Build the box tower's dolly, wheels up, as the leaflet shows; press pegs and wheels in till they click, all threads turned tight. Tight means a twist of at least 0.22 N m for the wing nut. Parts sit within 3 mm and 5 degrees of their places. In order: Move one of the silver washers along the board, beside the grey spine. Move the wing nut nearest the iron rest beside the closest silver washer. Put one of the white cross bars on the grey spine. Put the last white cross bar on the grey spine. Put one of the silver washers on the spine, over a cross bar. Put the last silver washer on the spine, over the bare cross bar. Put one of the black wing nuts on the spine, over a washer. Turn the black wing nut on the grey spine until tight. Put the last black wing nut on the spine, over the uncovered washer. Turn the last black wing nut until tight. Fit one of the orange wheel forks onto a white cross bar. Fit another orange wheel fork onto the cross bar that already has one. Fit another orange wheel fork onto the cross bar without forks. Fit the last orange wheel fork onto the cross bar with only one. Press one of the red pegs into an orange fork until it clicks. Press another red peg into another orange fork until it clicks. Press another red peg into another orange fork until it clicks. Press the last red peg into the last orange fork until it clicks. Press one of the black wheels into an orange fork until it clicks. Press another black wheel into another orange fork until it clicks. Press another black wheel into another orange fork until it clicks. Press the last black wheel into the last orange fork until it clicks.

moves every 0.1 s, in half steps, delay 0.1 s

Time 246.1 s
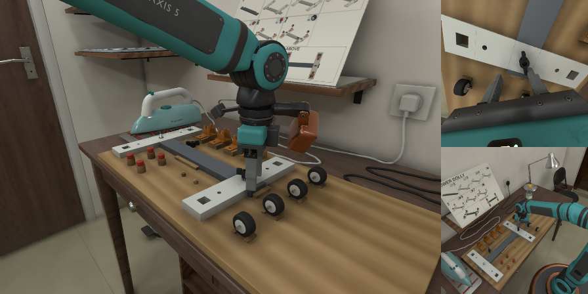C523 R516570369500600500530500595052

R446498483
R442498504
R443498524500500500500
R456498540
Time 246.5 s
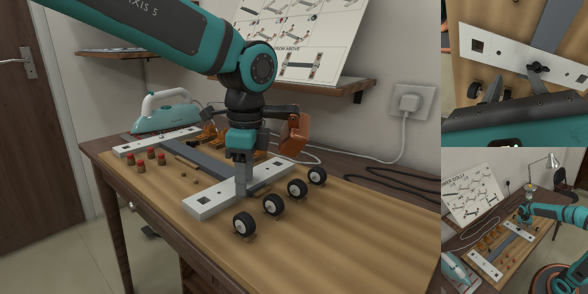C523 R509570367500600500531500595052

R476498549
R500498549
R524498543
R542500529
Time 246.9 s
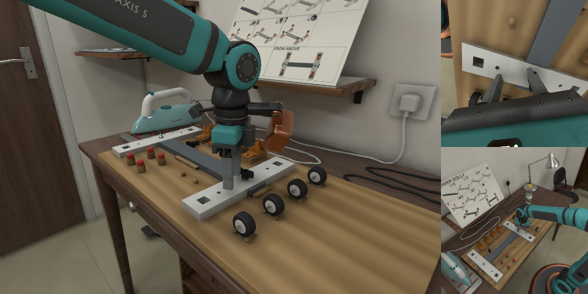C523 R505570373500600500531500595051

R555500513
R557498492
R554498472
R537498457
